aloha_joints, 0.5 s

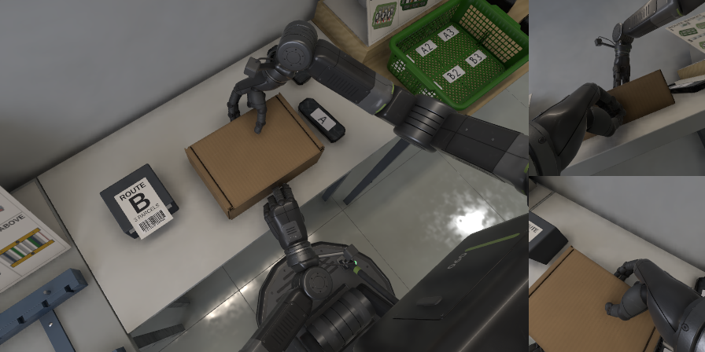R joints 48 10 -35 75 48 -87 35, 524 -19 87, -44 37 -82, 90 20 -39, 55, tips 16 18 124, 24 88 125, 7 87 125, -10 40 63, -22 40 57. L joints 16 31 -82 107 101 62 -64, 362 5 27, 74 -37 -56, -60 1 -80, 0, tips 16 -43 121, 25 -51 125, 5 -43 121, -10 -43 55, -22 -42 50. Torso joints 309. Base. Camera 212 226 812, 24 -25 -94, -62 -79 5
[0.285, 0.548, -1.427, 1.868, 1.757, 1.085, -1.109, 0.00, 0.016, -0.043, 0.121, 0.025, -0.051, 0.125, 0.005, -0.043, 0.121, -0.010, -0.043, 0.055, -0.022, -0.042, 0.050, 0.837, 0.179, -0.606, 1.314, 0.836, -1.511, 0.613, 0.57, 0.016, 0.018, 0.124, 0.024, 0.088, 0.125, 0.007, 0.087, 0.125, -0.010, 0.040, 0.063, -0.022, 0.040, 0.057, 0.309, 0.000, 0.000, 0.000]

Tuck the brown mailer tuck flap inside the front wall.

[0.268, 0.551, -1.431, 1.884, 1.745, 1.093, -1.117, 0.00, 0.014, -0.041, 0.122, 0.025, -0.051, 0.125, 0.004, -0.052, 0.126, -0.010, -0.041, 0.059, -0.021, -0.040, 0.054, 0.886, 0.158, -0.603, 1.244, 0.853, -1.519, 0.584, 0.72, 0.015, 0.004, 0.124, 0.024, 0.089, 0.125, 0.007, 0.089, 0.125, -0.010, 0.040, 0.065, -0.022, 0.039, 0.060, 0.309, 0.000, 0.000, 0.000]
